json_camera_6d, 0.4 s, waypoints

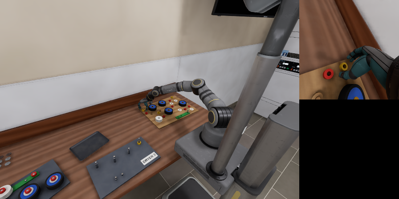R -55 79 1194, -2 85 52, -91 -23 34, 46, tips 13 10 104, 18 69 105, 3 68 105. Base. Camera 1540, 3 -86 -51
{"arm": {"position": [-0.055, 0.079, 1.194], "rotation": [-0.410, 0.469, -0.782, -0.912, -0.230, 0.341], "gripper": 0.046, "thumb": [0.013, 0.010, 0.104], "index": [0.018, 0.069, 0.105], "middle": [0.003, 0.068, 0.105]}, "base": [0.000, 0.000, 0.000]}

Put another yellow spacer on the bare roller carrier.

{"arm": {"position": [-0.054, 0.087, 1.199], "rotation": [-0.410, 0.468, -0.783, -0.912, -0.230, 0.341], "gripper": 0.028, "thumb": [0.013, 0.021, 0.104], "index": [0.018, 0.058, 0.105], "middle": [0.003, 0.058, 0.105]}, "base": [0.000, 0.000, 0.000]}
